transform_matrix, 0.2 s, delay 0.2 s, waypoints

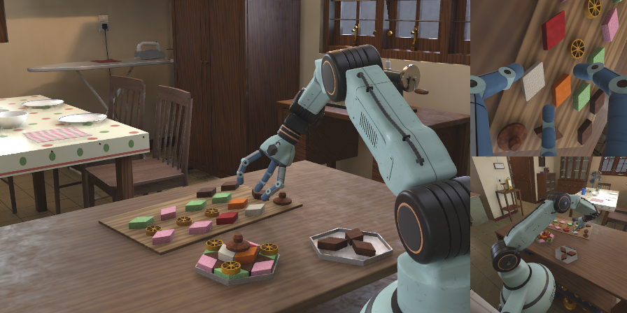R -371 -580 81, 39 -38 -84, -29 -91 28, 69, tips 0 -43 147, 37 21 146, -37 21 147. Base. Camera 846 243 551, -78 -57 -25, -59 81 -1
matrix: 0.874 -0.291 0.389 -0.371 -0.134 -0.914 -0.383 -0.580 0.467 0.282 -0.838 0.081; gripper: 0.069; thumb: 0.000 -0.043 0.147; index: 0.037 0.021 0.146; middle: -0.037 0.021 0.147
base: 0.000 0.000 0.000

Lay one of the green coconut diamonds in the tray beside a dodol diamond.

matrix: 0.812 -0.489 0.317 -0.384 -0.292 -0.812 -0.504 -0.642 0.505 0.317 -0.803 0.077; gripper: 0.068; middle: -0.037 0.022 0.146
base: 0.000 0.000 0.001
